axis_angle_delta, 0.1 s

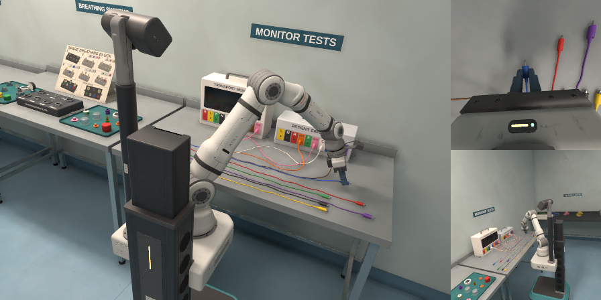R 467 -459 861, 5 -41 -91, -99 -14 0, 13. Base. Camera -748 -417 1557, 82 32 -47, 40 -91 7

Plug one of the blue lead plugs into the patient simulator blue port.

position: 1.3 0.9 2.3; rotation: 0.00 0.00 1.00 9.6; gripper: 0.0
base: 0.0 0.0 0.0
